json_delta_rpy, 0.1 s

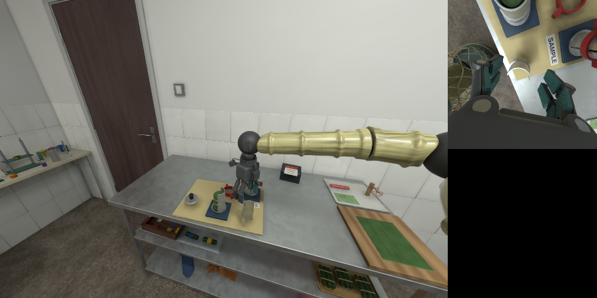R 656 -45 165, 0 0 -100, 70 -71 0, 79. Base. Camera 143 7 593, 91 8 -40, 8 -100 0

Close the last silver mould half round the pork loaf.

{"arm": {"position": {"x": -0.1, "y": 0.0, "z": -3.0}}}
